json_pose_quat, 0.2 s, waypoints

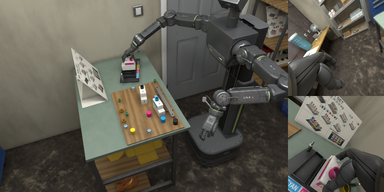R 615 -437 128, 0 0 -100, 95 -32 0, 79, tips 13 -7 104, 20 86 105, 5 83 106, -9 36 47, -19 36 42. L 469 484 234, 0 0 -100, -83 -56 0, 39, tips 13 -14 104, 20 -65 105, 5 -65 105, -8 -34 56, -18 -33 50. Base. Camera 894 1025 1127, -18 -70 -69, -95 31 -7
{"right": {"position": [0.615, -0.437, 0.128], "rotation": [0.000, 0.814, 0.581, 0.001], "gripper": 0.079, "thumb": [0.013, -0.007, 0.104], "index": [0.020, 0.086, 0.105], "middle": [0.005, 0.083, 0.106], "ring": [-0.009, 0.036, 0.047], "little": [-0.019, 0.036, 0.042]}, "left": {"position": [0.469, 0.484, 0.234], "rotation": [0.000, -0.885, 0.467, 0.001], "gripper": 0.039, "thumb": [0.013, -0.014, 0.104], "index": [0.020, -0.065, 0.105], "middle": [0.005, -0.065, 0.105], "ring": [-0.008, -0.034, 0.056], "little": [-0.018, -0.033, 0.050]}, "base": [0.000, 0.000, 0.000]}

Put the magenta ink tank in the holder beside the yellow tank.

{"right": {"position": [0.614, -0.438, 0.128], "rotation": [-0.004, 0.814, 0.581, 0.005], "gripper": 0.064, "thumb": [0.014, 0.038, 0.102], "index": [0.019, 0.069, 0.107], "middle": [0.005, 0.065, 0.104], "ring": [-0.009, 0.036, 0.046], "little": [-0.018, 0.036, 0.043]}, "left": {"rotation": [0.000, -0.885, 0.466, 0.001], "index": [0.020, -0.064, 0.106], "middle": [0.005, -0.066, 0.105], "ring": [-0.009, -0.034, 0.056], "little": [-0.017, -0.033, 0.050]}}
